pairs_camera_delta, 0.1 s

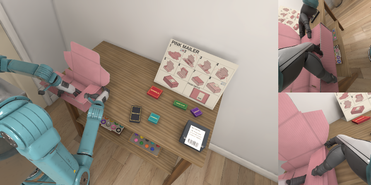R -255 -8 987, -64 -32 70, 76 -36 54, 96, tips 17 -9 123, 21 101 125, 4 106 126. L -414 24 1002, -26 49 83, -96 -12 -24, 94, tips 15 7 123, 21 -98 126, 4 -105 126. Base. Camera 841, 8 -64 -76

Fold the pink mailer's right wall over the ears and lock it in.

R: position x=+8 y=+6 z=+4 rotation rx=-2.0 ry=+6.4 rz=+6.2 grip=-15 thumb thumb_x=-11 thumb_y=+4 thumb_z=-1 index index_x=+0 index_y=-7 index_z=+2 middle middle_x=+0 middle_y=+0 middle_z=+0 | L: position x=-3 y=+5 z=+6 rotation rx=-0.2 ry=-1.2 rz=+1.5 grip=+1 thumb thumb_x=-1 thumb_y=+0 thumb_z=+0 index index_x=+2 index_y=+1 index_z=+0 middle middle_x=+0 middle_y=-1 middle_z=+0 | base forward=+0 left=+0 turn_left=+0.0
